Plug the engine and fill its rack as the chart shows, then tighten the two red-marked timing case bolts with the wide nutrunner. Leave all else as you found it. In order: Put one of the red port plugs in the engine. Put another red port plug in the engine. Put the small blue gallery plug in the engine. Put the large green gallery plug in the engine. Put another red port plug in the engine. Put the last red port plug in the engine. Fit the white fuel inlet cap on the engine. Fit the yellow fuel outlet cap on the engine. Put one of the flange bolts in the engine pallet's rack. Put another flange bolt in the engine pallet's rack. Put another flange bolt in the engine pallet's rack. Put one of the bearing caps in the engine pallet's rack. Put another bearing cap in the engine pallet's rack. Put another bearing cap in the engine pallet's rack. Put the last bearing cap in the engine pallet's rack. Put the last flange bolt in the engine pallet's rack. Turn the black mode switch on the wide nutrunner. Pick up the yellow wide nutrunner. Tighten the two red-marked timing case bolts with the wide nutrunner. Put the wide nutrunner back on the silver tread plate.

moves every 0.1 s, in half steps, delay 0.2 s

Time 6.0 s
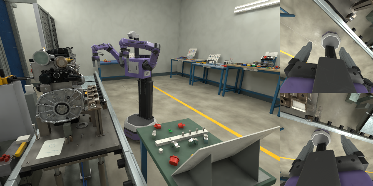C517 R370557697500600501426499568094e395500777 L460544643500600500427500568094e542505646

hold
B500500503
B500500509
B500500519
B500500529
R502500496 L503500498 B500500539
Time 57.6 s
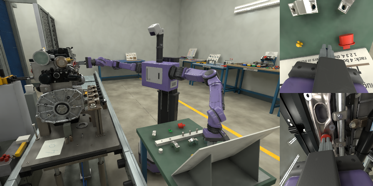C517 R360531574406500467500600501003e433547672 L596637418500600500600500495006e620551493

L460422531502538499500
L447430541502550499500
L437436547500558500500
L430440551500564500500
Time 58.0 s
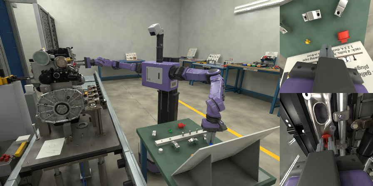C517 R359531573406499467499600500015e433546671 L592622422500600500598500482006e627550497

R505500501 L428442552500566500500
R515500505 L428444555502568499500
R532500511 L428448555502568499500
R549500513 L429448554502568499500
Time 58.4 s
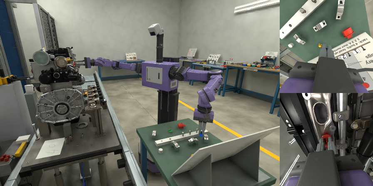C517 R359531573406499466499600500015e433546671 L583614428500600500589500454006e629551498

R568502501500494500500 L429450554501568502500
R578504479498488501500 L429452554501566502500
R586510444496480500500 L429456554501566502500
R590514412496472500500 L429456554500566500500
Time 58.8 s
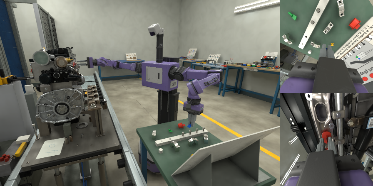C517 R367531574406499465499600500015e434547675 L570605438501600500562499422006e628548498

R593518382495464503500e483498459 L429458554502568499500
R597522366493458504508e479502449 L429462554502568499500
R606528360493454504500e479506441 L428464555503568501500
R612532364493452504503e480508440 L428464555501566502500
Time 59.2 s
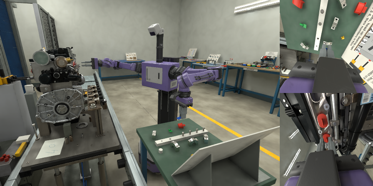C517 R381533561413497451499600497016e432546670 L559598446501600500530499405006e625542497

R621538370493452504500e482512439 L429466554501566502500
R627542378491450505500 L429466554501566502500
R635548387491450505500 L428470552501566502500
R641554397491450505500 L427472553501568502500
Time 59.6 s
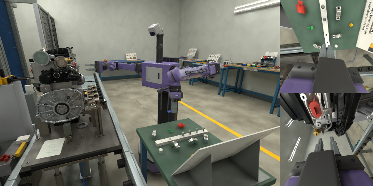C517 R398538540427493432498600493026e429548660 L548592454501600500494500400006e620535495

R647560410493450504500 L428472555501568502500
R651564422493450504500e493540449 L429474554501568502500
R655566436493452504500 L429476554500566500500
R658570445491452505500 L429478554500566500500
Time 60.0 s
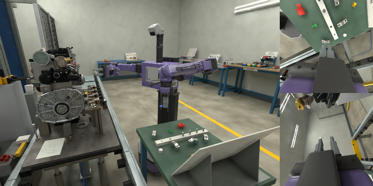C517 R417546525445489417498599488026e428550653 L538588461500600500463500407006e615530495

R659572454491452505500 L428480555500566500500
R660576461492452502500 L429482554501568502500
R661576465493454504500 L429484554501568502500
R662576467493456504500e512566442 L431486553501566502500
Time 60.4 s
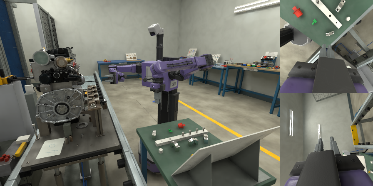C517 R442556516468484406499599484026e428557645 L527585470501600499432500426006e606524494

R662574467493456504500e518570436 L435488548501560502500
R661572462493458504500 L442490544501554502500
R658566457493460504500 L455494534501542502500
R656562449495462503500 L468496524500530500500
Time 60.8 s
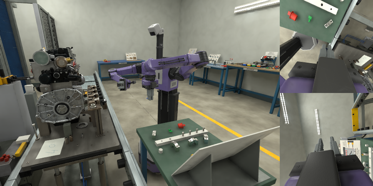C517 R470570510495480402502598480026e430570633 L515582479500600500409500459006e596520494

R645554446495466503500 L480498514500518500500
R627546448497470502500e545546420
R598536458497476502500
R568524469498484501500
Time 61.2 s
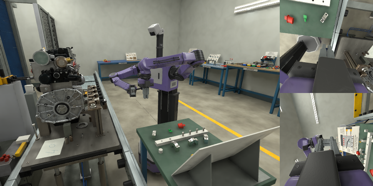C517 R494579502515476404505597477026e436578619 L509582482500600500403500474006e592519494

R538514482498490501500
hold
hold
hold
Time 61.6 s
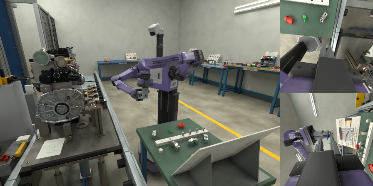C517 R505583498523475406506597476026e440581614 L509582483500600500403500475006e592518494

R500500500
hold
R501500497
R503496489
R505494476
R506490464
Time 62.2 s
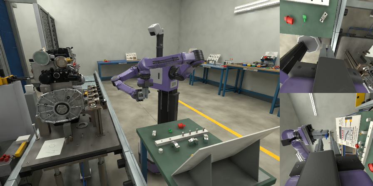C517 R506583497524475406506597476026e441581613 L509582483500600500403500475006e592518494

R509488453
R509488457
R509490464
hold
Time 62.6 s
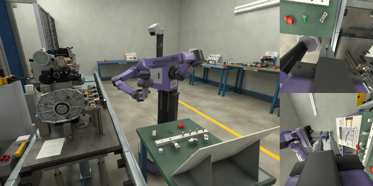C517 R507582491524475406506597476026e443580608 L509582483500600500403500475006e592518494

hold
R501498497
hold
hold
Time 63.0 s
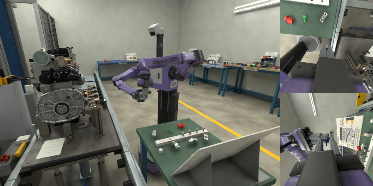C517 R508581488524475406506597476026e444580606 L509582483500600500403500475006e592518494

R500500500500500500474
hold
hold
hold
L501500502503500501500
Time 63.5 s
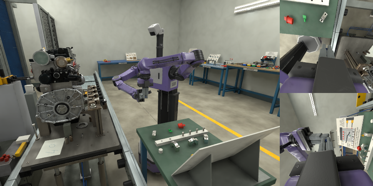C517 R508581488524475406506597476003e444580606 L509582482500600499403500475006e592518494

hold
hold
L500498500503500501516
hold
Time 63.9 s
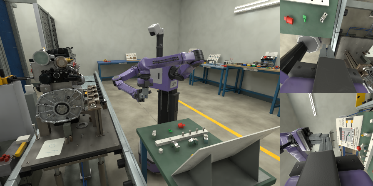C517 R508581488524476406506597477003e444579605 L509582483500600499403500475006e592518494

hold
L500500500500502500500
L500498500
L501490502
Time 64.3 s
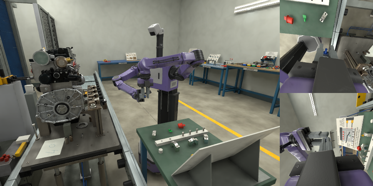C517 R507581488524475406506597476003e444580606 L509581482500600500403500475022e592519494

L498476501
L500456500500498500500
R498500501 L499438498498494501500
R487498510499504498500 L500430493498484501500
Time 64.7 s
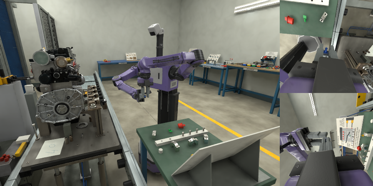C517 R508581488524475406506597476003e444580606 L509579482500600500403500475022e592517495

R473498521501508497500 L503436489497472499500
R445496540500516493500 L505458481499456498500
R418496558501522490500e465508567 L509482476499442498500
R390494577499530487500 L514504468500428500500
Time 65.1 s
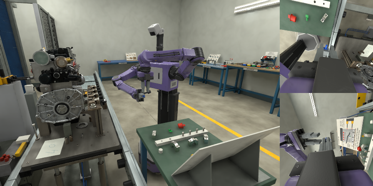C517 R504581490521475405507597476003e442580608 L510569481500600499407499464022e592514497

R371494593500536484500 L518520468500422500500
R359492603499540482500 L523528468500418500500
R354492607498542480500e466502623 L525534471500416500507
R351492610498544480500e475500622 L527536475500416500500
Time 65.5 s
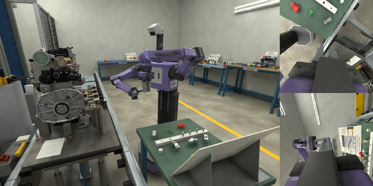C517 R489580501505475403510596475003e437580619 L511570477500600499425500434022e593515497

R351494610498544480500e482496622 L528540476500416500500
R350494612498544480500 L533544481500416500500
R350494612498544480500 L535546484498414501500
R351494614496544481500 L538550486498414501500
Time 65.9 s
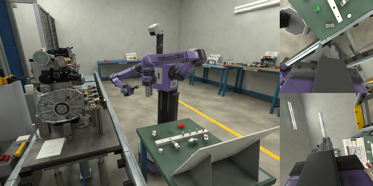C517 R463579520478475406514595472003e432579643 L516576472501600500467500406029e597519495

R351494614496544481500 L539552491498416501500
R351496614498544480500e512466607 L541554494500416500500
R351496614498544480500e518466601 L543556498500416500500
R352498616499544482500 L546560503500414500500
